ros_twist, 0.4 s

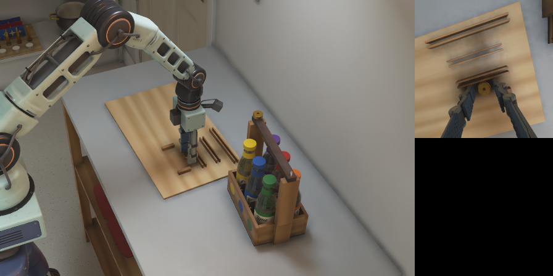R 557 155 33, -1 0 -100, 1 -100 0, 40. Base. Camera 35 -1055 1309, 32 66 -68, 91 -41 3

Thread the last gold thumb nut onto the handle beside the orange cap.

twist: {linear: {x: 0.000, y: 0.000, z: 0.000}, angular: {x: 0.00, y: 0.00, z: 0.00}}
gripper: {position: 0.000}
cmd_vel: {linear: {x: 0.000, y: 0.000}, angular: {z: 0.000}}
